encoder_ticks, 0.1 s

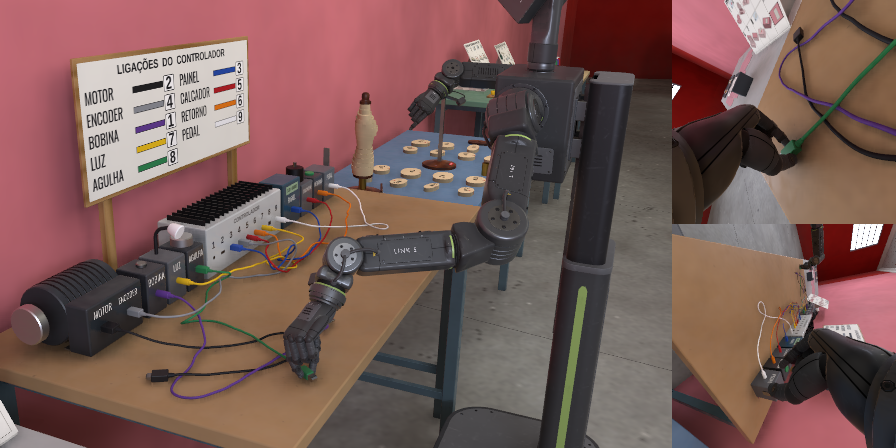R joints 118 95 -117 109 126 -57 -104, 450 -367 224, 58 5 -81, -9 100 0, 14, tips 12 21 104, 13 58 105, 6 36 62, -8 34 55, -18 33 50. L joints -19 55 31 74 23 -62 37, 298 741 13, -19 12 -97, -45 -89 -2, 3, tips 12 -28 104, 14 -50 105, 5 -37 55, -8 -34 49, -18 -34 44. Torso joints 761. Base. Camera -147 1719 652, 35 -88 -33, -92 -38 2
3392,3124,713,3286,3481,1397,867,14,12,21,104,13,58,105,6,36,62,-8,34,55,-18,33,50,1827,2668,2399,2889,2311,1340,2471,3,12,-28,104,14,-50,105,5,-37,55,-8,-34,49,-18,-34,44,761,0,0,2048

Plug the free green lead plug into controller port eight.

3392,3124,713,3286,3481,1397,867,14,13,21,104,12,57,105,6,36,62,-8,33,55,-18,33,49,1826,2669,2401,2892,2312,1338,2471,0,16,-50,95,17,-30,96,5,-38,54,-8,-35,48,-18,-35,43,761,0,0,2048
